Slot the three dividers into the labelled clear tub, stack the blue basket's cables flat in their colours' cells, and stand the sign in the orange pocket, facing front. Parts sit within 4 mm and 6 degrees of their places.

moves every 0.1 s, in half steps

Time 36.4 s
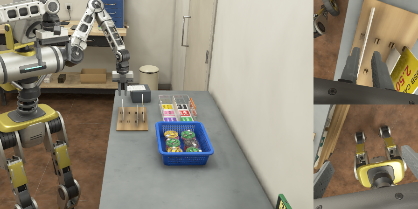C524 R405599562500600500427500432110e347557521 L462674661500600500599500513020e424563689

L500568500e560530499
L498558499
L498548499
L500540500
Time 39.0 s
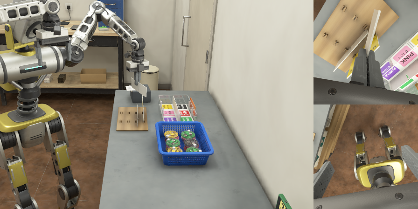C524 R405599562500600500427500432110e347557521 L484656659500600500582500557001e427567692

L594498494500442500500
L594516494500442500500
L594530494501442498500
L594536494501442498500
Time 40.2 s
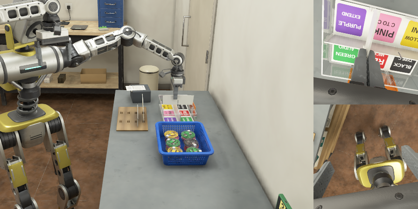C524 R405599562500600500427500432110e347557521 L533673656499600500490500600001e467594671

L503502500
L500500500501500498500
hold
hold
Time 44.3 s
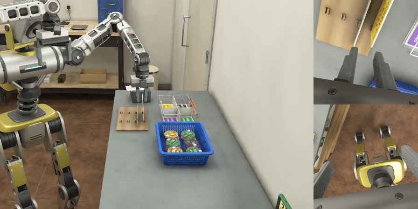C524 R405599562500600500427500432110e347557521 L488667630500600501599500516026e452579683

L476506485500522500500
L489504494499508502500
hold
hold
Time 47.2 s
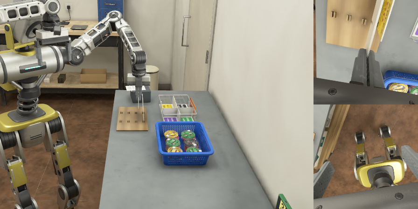C524 R405599562500600500427500432110e347556521 L485662628500600500600500504001e451578683

L523444532500528500500
L537468547500542500500
L544486558502552501500
L548502563502558501500
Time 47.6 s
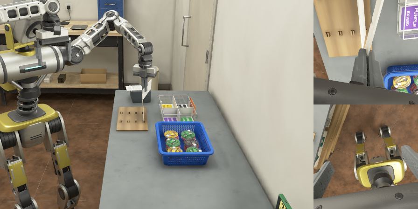C524 R405599562500600500427500432110e347556521 L494656639500600500596500471001e446578688

L550510564500558500500
L550518564500558500500
L550524564502558501500
L551528565502558501500
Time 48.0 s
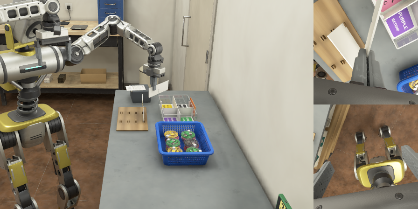C524 R405599562500600500427500432110e347556521 L505660653499600500575501434001e447584691

L550528564501558498500
L550528564501558498500
L550528564500558500500
L550528564500558500500
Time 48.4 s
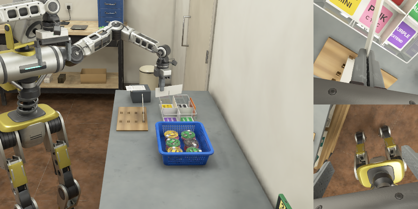C524 R405599562500600500427500432110e347556521 L516666667499600500540500408001e450592692

L548528563501556498500
L538532550501546498500
L525532533501532498500
L514520515501516498500
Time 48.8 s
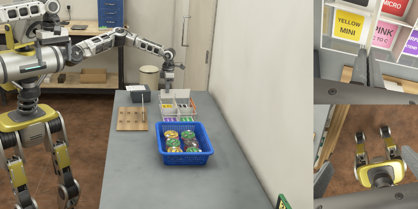C524 R405599562500600500427500432110e347556521 L523672676500600500512500401001e454600690

hold
hold
hold
hold
hold
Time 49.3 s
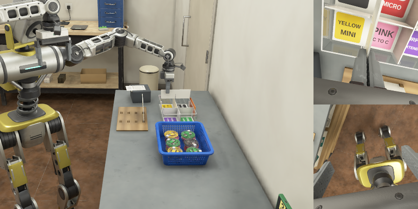C524 R405599562500600500427500432110e347556521 L523673676500600500510500401001e455600690

L502512501
L503524502
L502530501
L500528500
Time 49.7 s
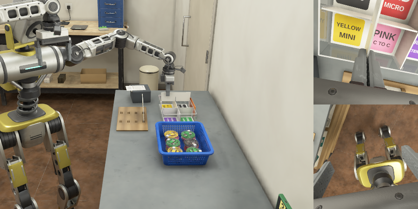C524 R405599562500600500427500432110e347556521 L524677677500600500510500401001e455602690

L500530500
L499534502
L500538500
L500538500
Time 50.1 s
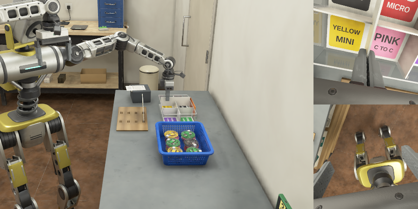C524 R405599562500600500427500432110e347556521 L524686677500600500510500401001e457605689

L500536500
L500532500
L500520500
hold
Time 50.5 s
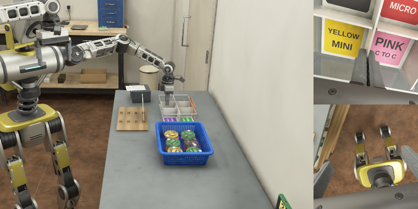C524 R405599562500600500427500432110e347556521 L523691677500600500511500401001e458608688

L500500500
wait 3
L500500500499500502515
hold
hold
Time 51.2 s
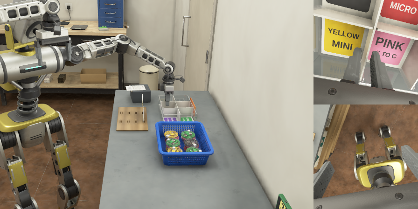C524 R405599562500600500427500432110e347556521 L524691677499600500510500401016e458609688

hold
L500486500
L500462500
L500440500
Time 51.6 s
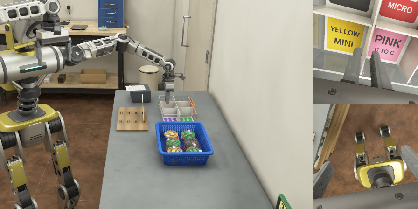C524 R405599562500600500427500432110e347556521 L524686677500600500511500401016e457607689

L500428500
L500426500
L500428500
L500438500
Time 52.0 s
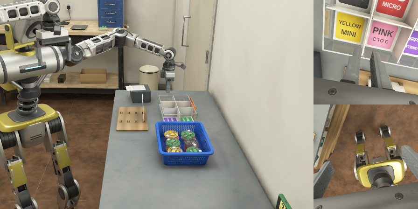C524 R405599562500600500427500432110e347556521 L524670677500600500510500401016e455600690

L502452501
L500472500
L500488500
hold
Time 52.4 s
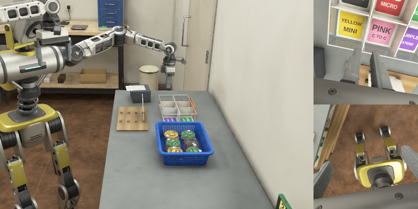C524 R405599562500600500427500432110e347556521 L524665677500600500510500401016e454598690

hold
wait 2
B501500500
B509500502
B523500506
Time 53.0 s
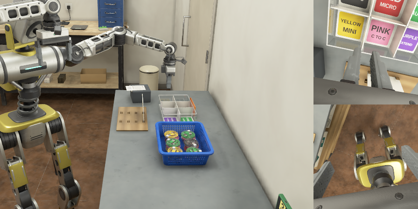C524 R406599561500600500427500431110e348556520 L525665676500600500511500401016e455598690

B539500510
B550501513
B554501514
B550501513
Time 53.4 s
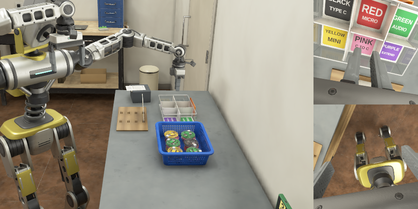C524 R424599547500600500430500429110e365556506 L537665667499600500515500401016e465598679

B541500510
B527500507
B511500503
hold
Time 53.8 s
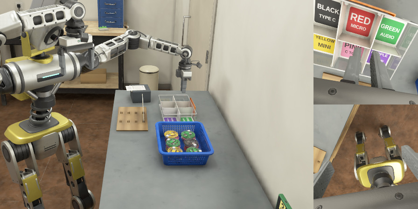C524 R432599541500600500431500427110e377556497 L543665662499600500516500401016e473599672

hold
hold
hold
hold
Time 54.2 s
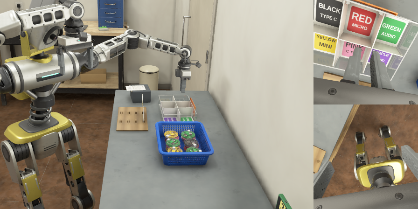C524 R431599542500600500431500428110e376556497 L543665663499600500516500401016e472598673

hold
L501506471500492500540
L505512436500482500540
L505516412500474500540
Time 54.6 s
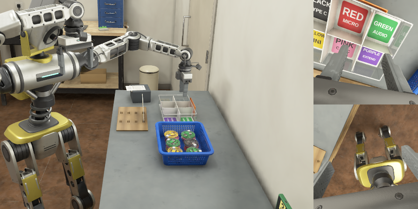C524 R431599542500600500431500428110e376556497 L543666654500600500525500403056e474600672

L506518398500470500522
L505520392500470500500
L506522390500470500500
L508520392500468500500
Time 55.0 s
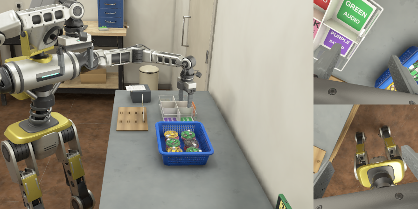C524 R431599542500600500431500428110e376556497 L544671630499600500547500412077e480617667

L508520392500468500500
L506518390501468498500
L506518390501468498500
L506520390500468500500
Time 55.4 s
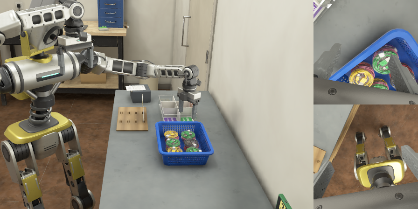C524 R431599542500600500431500428110e376556497 L546675607500600500567501426077e488633651

L506520395500470500500
L504520416498478499500
L503520445498484499500
L502514474
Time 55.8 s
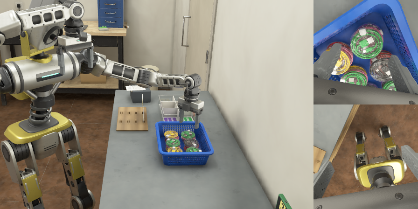C524 R431599542500600500431500428110e376556497 L546679591499600500578500437077e492639636

hold
hold
hold
hold
L502518501
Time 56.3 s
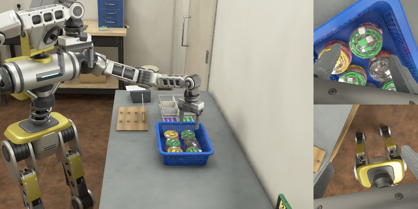C524 R431599542500600500431500428110e376556497 L546679590500600500578500437077e492639636

L500536503501500498500
L499546502
L500544500
L500542500
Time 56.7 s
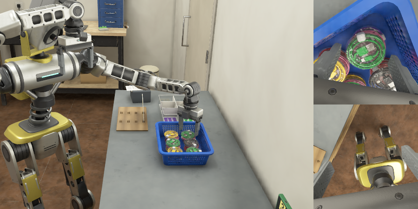C524 R431599542500600500431500428110e376556497 L546689591500600500578500437077e491642636

L500534500
L500520500
hold
hold
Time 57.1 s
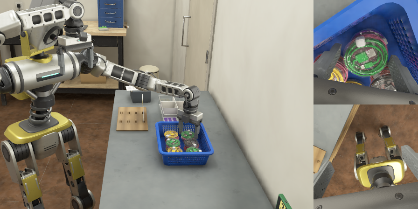C524 R431599542500600500431500428110e376556497 L546693591500600500578500437077e490643636

L500500500500500500475
hold
hold
hold
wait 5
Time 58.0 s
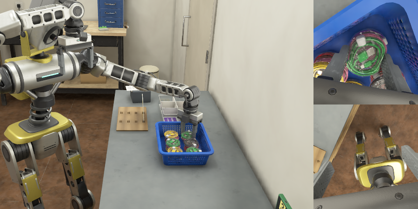C524 R431599542500600500431500428110e376556497 L546693591500600500578500437052e490643636

L500470500
L500440503
L500424517
L502428538
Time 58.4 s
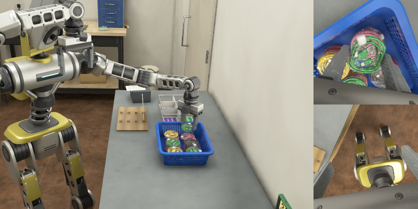C524 R431599542500600500431500428110e376556497 L547680593501600500578500437052e491639638

L503456570
L504486595
L505500608499500502500
L505502611
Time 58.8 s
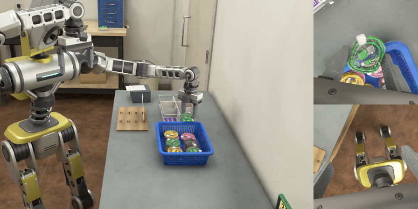C524 R432599542500600500431500427110e376556497 L548677614500600500578500437052e488633651

L504504610
L504504610
L505502608
L506502604
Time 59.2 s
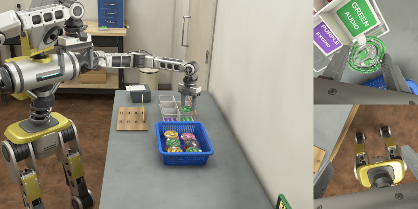C524 R431599542500600500431500428110e376556497 L549677638500600500578500437052e482623663

L503512577
L503522547
L500518520
hold
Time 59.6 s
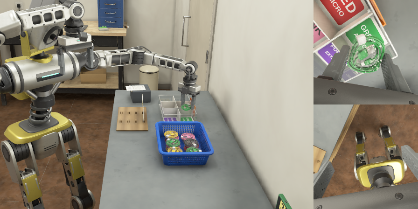C524 R432599542500600500431500428110e376556497 L549681647500600500578500437052e480618666

hold
L500500500
hold
L500512500
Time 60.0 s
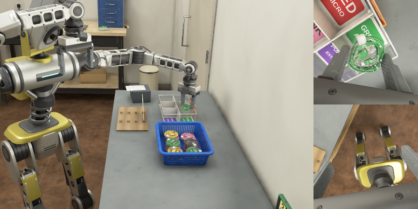C524 R431599542500600500431500428110e376556497 L549681647500600500578500437052e480618667

L500536500
L499558502
L500570503e503544490
L500566500e504544488
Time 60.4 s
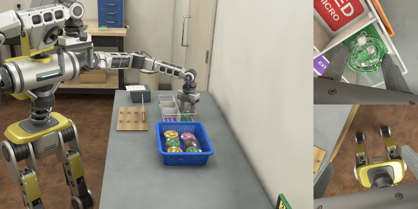C524 R431599542500600500431500427110e376556497 L549694647500600500578500437052e481624665

L500550500
L500528500501500498513
L500512500
hold
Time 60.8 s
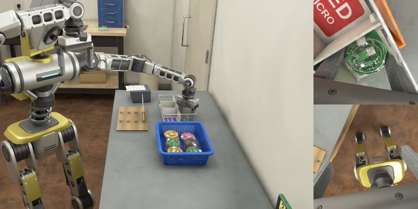C524 R431599542500600500431500428110e376556497 L549699647500600500578500437065e481628664

hold
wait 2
L500476500
L500450500
L500426500
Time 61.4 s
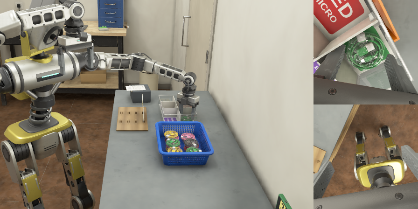C524 R432599542500600500431500428110e376556497 L550694647500600500578500437065e481625665

L498414496
L493420482
L484440464499500502512
L476468438
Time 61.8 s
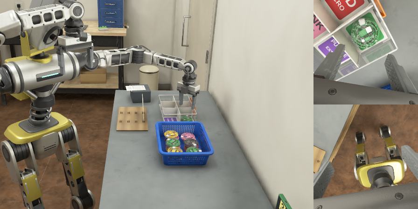C524 R431599542500600500431500428110e376556497 L548679644500600500578500437066e480617667

L469490417
L465502409
L465504409
L465504409
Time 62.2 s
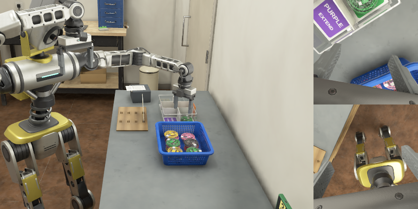C524 R431599542500600500431500428110e376556497 L540676624500600500578500437077e481621665

L463504408
L463502408
L465502409
L464504411
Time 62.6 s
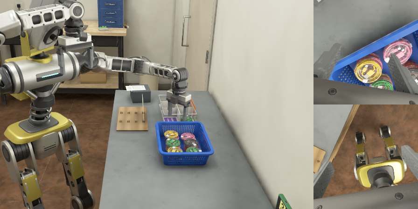C524 R431599542500600500431500428110e376556497 L532677604500600500578500437077e485631658

L466504415
L474508434
L484510458
L491508481
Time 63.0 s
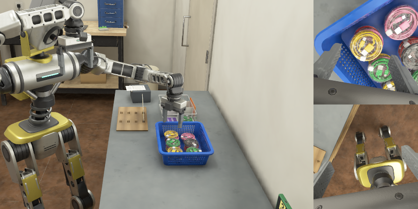C524 R431599542500600500431500428110e376556497 L526678590500600500578500437077e487638649

hold
hold
hold
hold
L501518498
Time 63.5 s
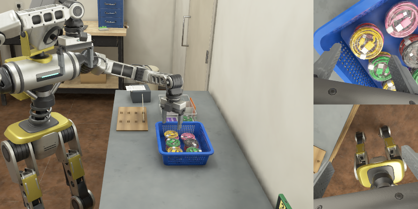C524 R431599542500600500431500428110e376556497 L526679589500600500578500437077e487638649

L501538498
L500548500
L500544500
L498540499
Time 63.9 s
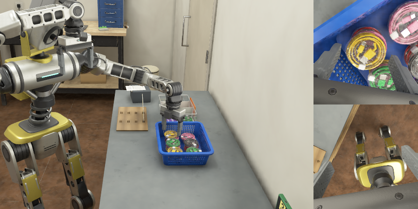C524 R431599542500600500431500428110e376556497 L526689589500600500578500437077e486641649

L501534498
L500520500
L500506500
hold
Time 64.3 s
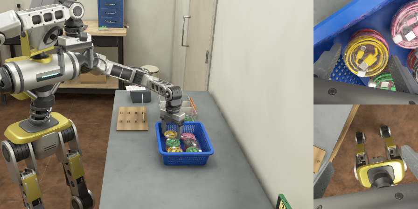C524 R431599542500600500431500428110e376556497 L526693589500600500578500437077e486642649

L500500500500500500475
hold
hold
hold
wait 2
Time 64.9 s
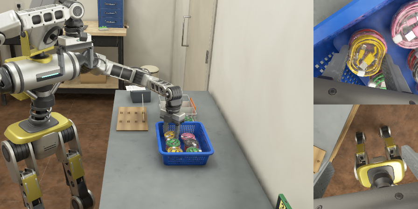C524 R431599542500600500431500428110e376556497 L526693589500600500578500437052e486642649

hold
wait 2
L500472500
L500442503
L501426516e506476509
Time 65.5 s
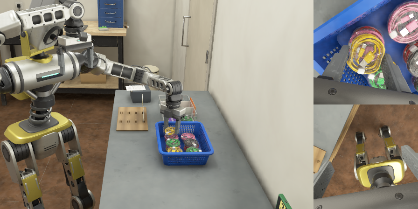C524 R431599542500600500431500428110e376556497 L526685590500600500578500437052e487640649

L499430532e498474523
L498454563
L496482589
L496498599
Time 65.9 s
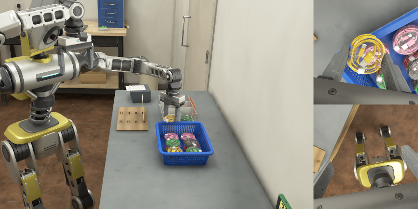C524 R432599542500600500431500427110e376556497 L526676602500600500578500437052e483630660

L496500594
L495500591e467336538
L496498599
L498496608
